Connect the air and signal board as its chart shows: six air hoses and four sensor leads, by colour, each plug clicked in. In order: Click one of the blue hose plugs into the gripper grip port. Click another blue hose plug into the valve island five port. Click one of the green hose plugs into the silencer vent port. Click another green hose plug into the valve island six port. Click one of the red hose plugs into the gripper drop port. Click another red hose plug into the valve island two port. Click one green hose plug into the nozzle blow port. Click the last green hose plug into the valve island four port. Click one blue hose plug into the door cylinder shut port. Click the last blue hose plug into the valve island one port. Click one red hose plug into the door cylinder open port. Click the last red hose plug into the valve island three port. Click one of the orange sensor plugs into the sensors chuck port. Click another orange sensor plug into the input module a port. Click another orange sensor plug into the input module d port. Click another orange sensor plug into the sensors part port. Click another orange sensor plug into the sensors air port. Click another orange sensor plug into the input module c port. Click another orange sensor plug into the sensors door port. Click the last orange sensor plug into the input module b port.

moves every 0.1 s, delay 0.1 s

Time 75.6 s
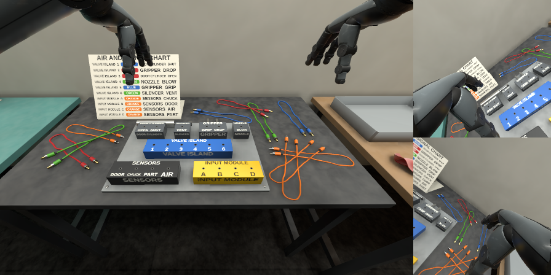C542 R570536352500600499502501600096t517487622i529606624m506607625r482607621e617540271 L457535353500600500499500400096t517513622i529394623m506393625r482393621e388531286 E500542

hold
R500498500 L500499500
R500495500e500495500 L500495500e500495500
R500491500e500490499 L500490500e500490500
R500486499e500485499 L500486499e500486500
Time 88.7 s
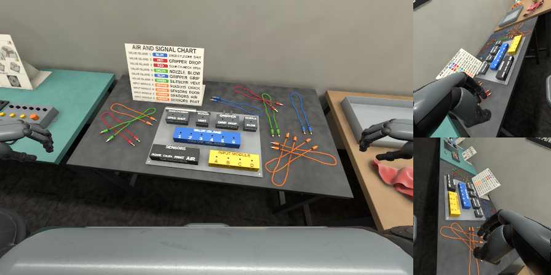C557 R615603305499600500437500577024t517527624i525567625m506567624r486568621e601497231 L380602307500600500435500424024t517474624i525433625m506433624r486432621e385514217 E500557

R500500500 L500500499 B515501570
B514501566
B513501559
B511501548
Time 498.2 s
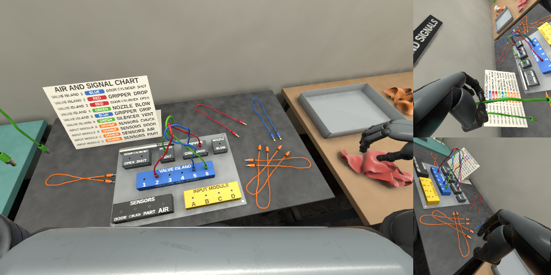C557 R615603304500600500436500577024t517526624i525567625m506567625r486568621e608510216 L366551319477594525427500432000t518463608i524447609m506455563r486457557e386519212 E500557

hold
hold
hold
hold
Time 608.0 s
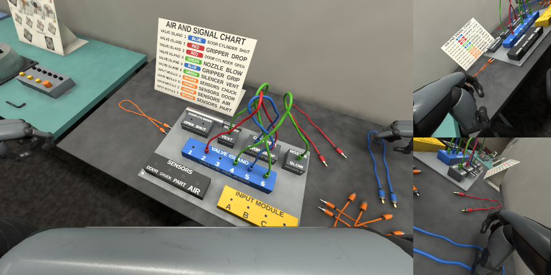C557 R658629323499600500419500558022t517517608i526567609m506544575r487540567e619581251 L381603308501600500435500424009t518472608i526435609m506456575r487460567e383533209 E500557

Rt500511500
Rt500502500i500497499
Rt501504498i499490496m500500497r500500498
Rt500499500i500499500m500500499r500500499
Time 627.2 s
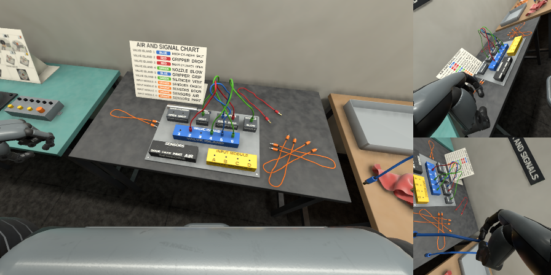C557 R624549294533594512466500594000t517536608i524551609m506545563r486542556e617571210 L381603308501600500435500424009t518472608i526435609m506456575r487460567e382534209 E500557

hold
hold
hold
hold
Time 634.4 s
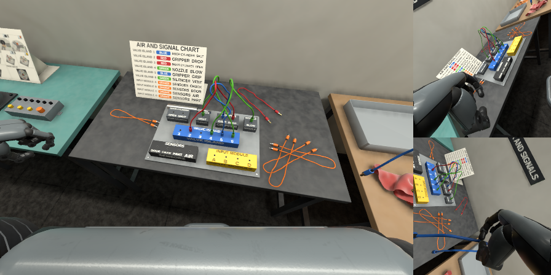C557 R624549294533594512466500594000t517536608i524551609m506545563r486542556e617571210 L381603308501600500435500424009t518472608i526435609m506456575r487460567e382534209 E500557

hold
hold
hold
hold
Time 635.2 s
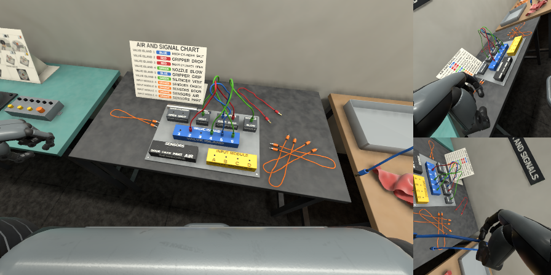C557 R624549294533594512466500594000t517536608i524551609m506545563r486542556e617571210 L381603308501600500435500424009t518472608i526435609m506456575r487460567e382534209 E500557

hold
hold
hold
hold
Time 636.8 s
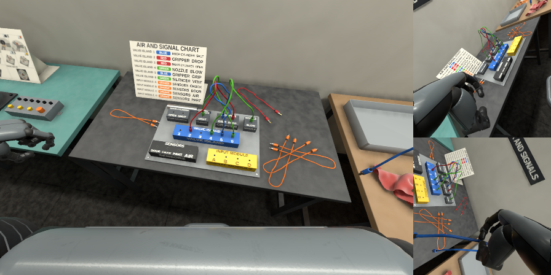C557 R624549294533594512466500594000t517536608i524551609m506545563r486542556e617571210 L381603308501600500435500424009t518472608i526435609m506456575r487460567e382534209 E500557

hold
hold
hold
hold
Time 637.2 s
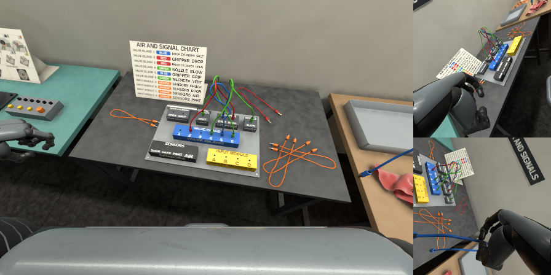C557 R624549294533594512466500594000t517536608i524551609m506545563r486542556e617571210 L381603308501600500435500424009t518472608i526435609m506456575r487460567e382534209 E500557

hold
hold
hold
hold
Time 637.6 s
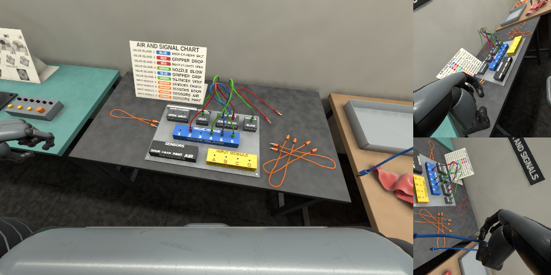C557 R624549294533594512466500594000t517536608i524551609m506545563r486542556e617571210 L381603308501600500435500424009t518472608i526435609m506456575r487460567e382534209 E500557

hold
hold
hold
hold
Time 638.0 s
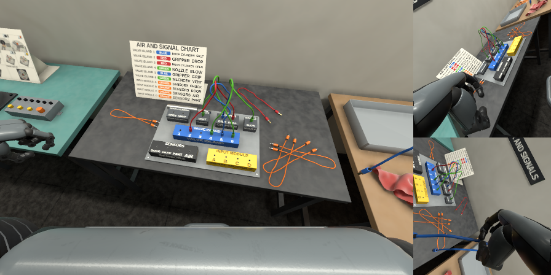C557 R624549294533594512466500594000t517536608i524551609m506545563r486542556e617571210 L381603308501600500435500424009t518472608i526435609m506456575r487460567e382534209 E500557

hold
hold
hold
hold
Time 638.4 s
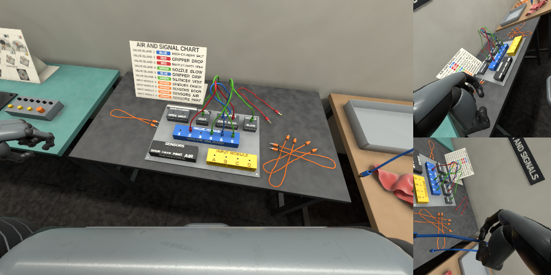C557 R624549294533594512466500594000t517536608i524551609m506545563r486542556e617571210 L381603308501600500435500424009t518472608i526435609m506456575r487460567e382534209 E500557

hold
hold
hold
hold
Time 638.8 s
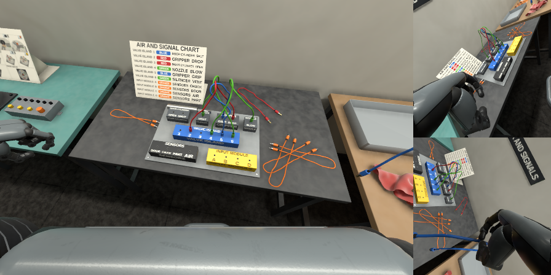C557 R624549294533594512466500594000t517536608i524551609m506545563r486542556e617571210 L381603308501600500435500424009t518472608i526435609m506456575r487460567e382534209 E500557

hold
hold
hold
hold
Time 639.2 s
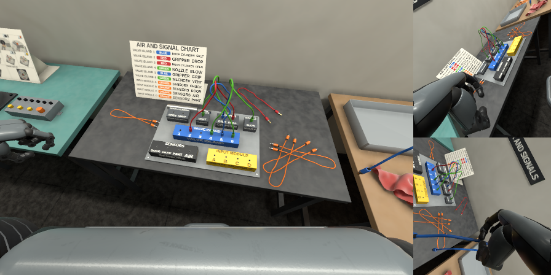C557 R624549294533594512466500594000t517536608i524551609m506545563r486542556e617571210 L381603308501600500435500424009t518472608i526435609m506456575r487460567e382534209 E500557

hold
hold
hold
hold
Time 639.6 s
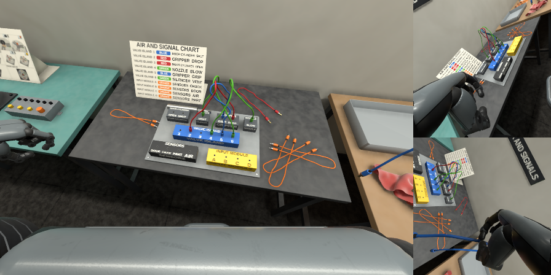C557 R624549294533594512466500594000t517536608i524551609m506545563r486542556e617571210 L381603308501600500435500424009t518472608i526435609m506456575r487460567e382534209 E500557

hold
hold
hold
hold
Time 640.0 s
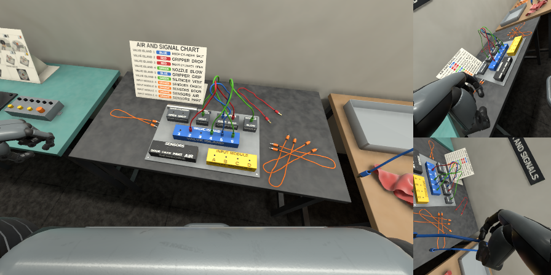C557 R624549294533594512466500594000t517536608i524551609m506545563r486542556e617571210 L381603308501600500435500424009t518472608i526435609m506456575r487460567e382534209 E500557

hold
hold
hold
hold
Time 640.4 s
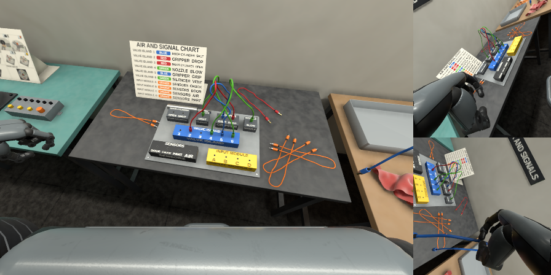C557 R624549294533594512466500594000t517536608i524551609m506545563r486542556e617571210 L381603308501600500435500424009t518472608i526435609m506456575r487460567e382534209 E500557

hold
hold
hold
hold
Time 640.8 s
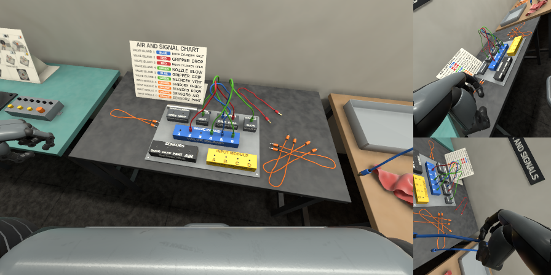C557 R624549294533594512466500594000t517536608i524551609m506545563r486542556e617571210 L381603308501600500435500424009t518472608i526435609m506456575r487460567e382534209 E500557

hold
hold
hold
hold
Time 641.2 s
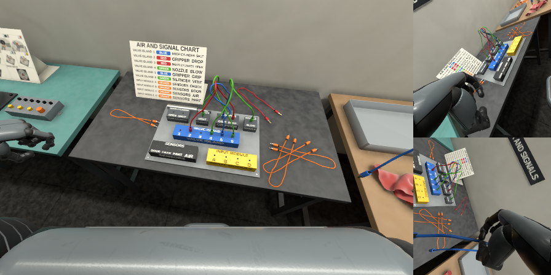C557 R624549294533594512466500594000t517536608i524551609m506545563r486542556e617571210 L381603308501600500435500424009t518472608i526435609m506456575r487460567e382534209 E500557

hold
hold
hold
hold
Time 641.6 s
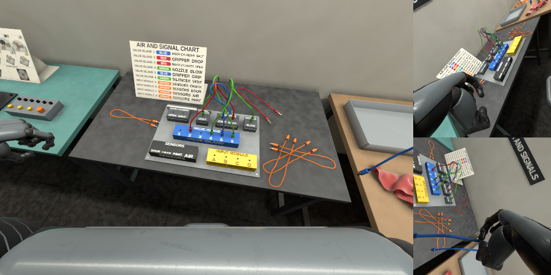C557 R624549294533594512466500594000t517536608i524551609m506545563r486542556e617571210 L381603308501600500435500424009t518472608i526435609m506456575r487460567e382534209 E500557

hold
hold
hold
hold
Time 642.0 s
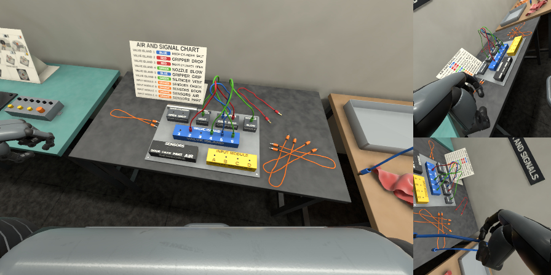C557 R624549294533594512466500594000t517536608i524551609m506545563r486542556e617571210 L381603308501600500435500424009t518472608i526435609m506456575r487460567e382534209 E500557

hold
hold
hold
hold
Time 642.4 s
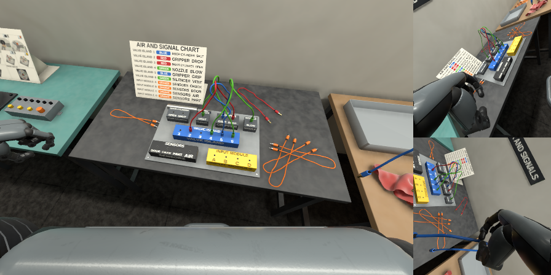C557 R624549294533594512466500594000t517536608i524551609m506545563r486542556e617571210 L381603308501600500435500424009t518472608i526435609m506456575r487460567e382534209 E500557

Lt500501501i500499502m500500501
Lt499506507i501491510m500499511r500501505
Lt499521515i502475516m500488532r500497526
Lt499534514i503467512m500458546r498471550
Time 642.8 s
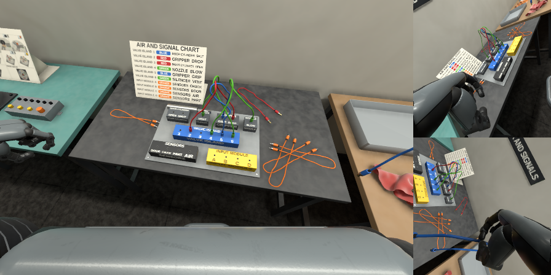C557 R624549294533594512466500594000t517536608i524551609m506545563r486542556e617571210 L381603308501600500435500424012t517473609i526433613m506457577r487460567e382534209 E500557

Lt501531508i503471504m500445538r496443549
Lt501522500i501485499m500454518r495442529
Lt501510498i501493498m500471503r497464507
Lm500486499r498483498
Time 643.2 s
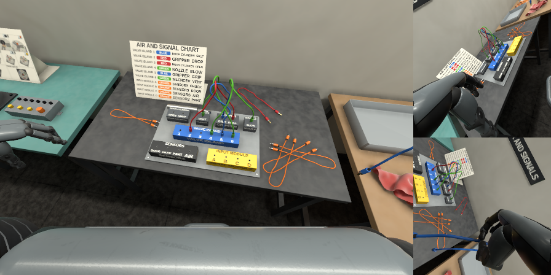C557 R624549294533594512466500594000t517536608i524551609m506545563r486542556e617571210 L381603308501600500435500424090t517508623i529396624m506406625r484413623e382534209 E500557

Lm500493499r499490498
hold
hold
hold
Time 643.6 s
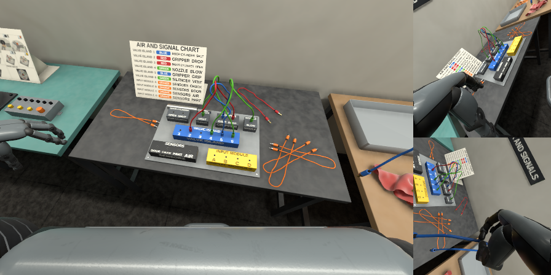C557 R624549294533594512466500594000t517536608i524551609m506545563r486542556e617571210 L381603308501600500435500424096t517513622i529398625m506393624r482394621e382534209 E500557

hold
L515509512502501502500t500496501i500502500m500505500r500504500e496488511
L530519524503502503500t500491502i499508500m500511500r501510500
L537523529503502504500t500490501i499510499m500513500r501512500
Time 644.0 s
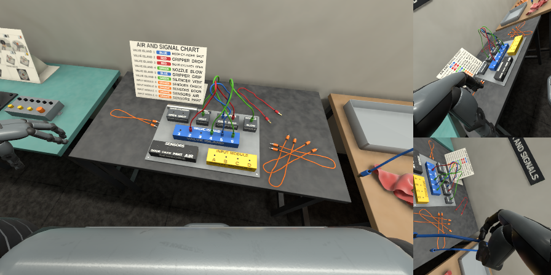C557 R624549294533594512466500594000t517536608i524551609m506545563r486542556e617571210 L383605310500600501435501424096t517512622i529399625m506394624r482394621e382532211 E500557

R501500501 L537523530504502505500t500487501i499507499m500513501r501511500
L537523529504502504500t500488500i499507499m500512500r501512500
L536523527505502504500t500488500i499510500m500512500r501512500
R499500500 L536522527505502504500t500489500i499511500m500512500r501512500
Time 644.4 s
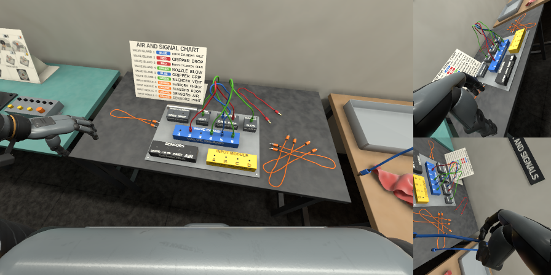C557 R624549294533594512466500594000t517536608i524551609m506545563r486542556e617571210 L398615322493600505433499426071t517498624i528410625m506410625r483409621e376527225 E500557

L536521526505502503500t500489500i499511500m500512500r501512500
L534519522505503503500t500490500i499512500m500512500r501512500
L532518517505503503500t500491500i499512500m500511500r501512500
L528516510506504503500t500491500i499506500m500505500r500505500
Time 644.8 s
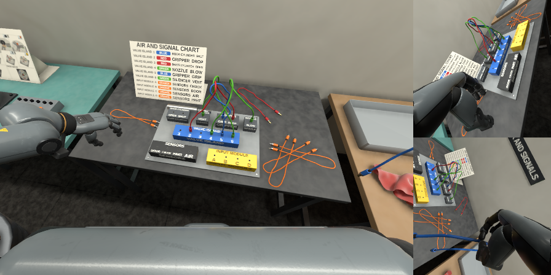C557 R624549294533594512466500594000t517536608i524551609m506545563r486542556e617571210 L412624333487599511431499428043t517485624i526424625m506425625r485424621e373528243 E500557

L524515500507506504500t500498500i500501500m500501500r500505500
L521514492507506504500t500497499i500504499m500502499
L519514487507507504500t499498500i500503500m500502500
L518514483508508505500t500498500i500502500m500501500
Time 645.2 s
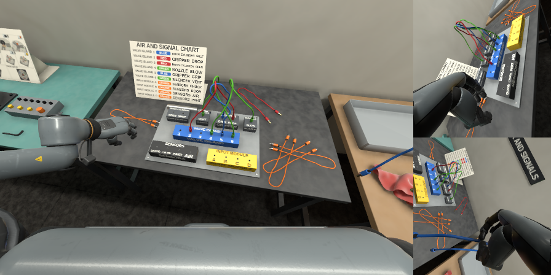C557 R624549294533594512466500594000t517536608i524551609m506545563r486542556e617571210 L422631335481596521426500433031t517478624i526430625m506430625r486432621e372532251 E500557

L517514479509509505500t500495499i500502500m500501500
L518515476510510505500t500497500i500500499m500501500e497512497
L520518472512511506500t500497500i500502500
L523520468514513506500t500501500i500499500
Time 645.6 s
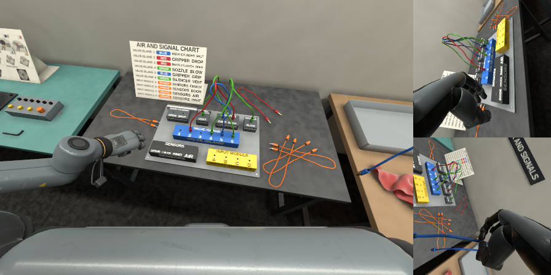C557 R624549294533594512466500594000t517536608i524551609m506545563r486542556e617571210 L429637327477590536418502443024t517474623i525434624m506432624r486433621e371536252 E500557

L525520467515514506500t500500501
L523520469514513505500t500501500
L518516475511510504500
L512511483508507502500
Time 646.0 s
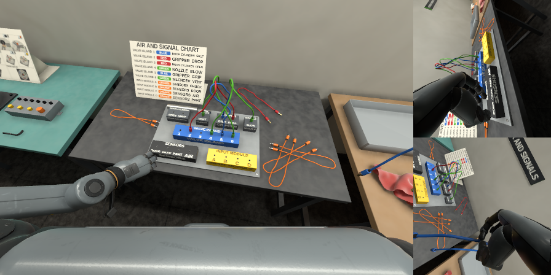C557 R624549294533594512466500594000t517536608i524551609m506545563r486542556e617571210 L439645314478578559408504461024t517474624i525433624m506433624r486433621e370545253 E500557

L506505492
Lt500499500
L500500500
hold
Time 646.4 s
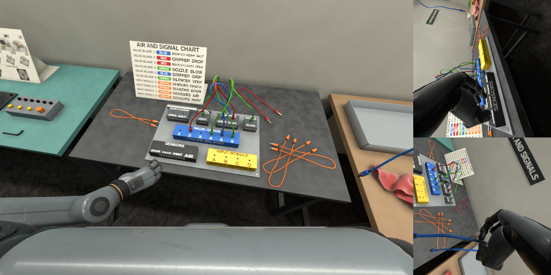C557 R624549294533594512466500594000t517536608i524551609m506545563r486542556e617571210 L443648310481573566406505467025t517474623i525433624m506433624r486433621e370550254 E500557

hold
hold
hold
hold
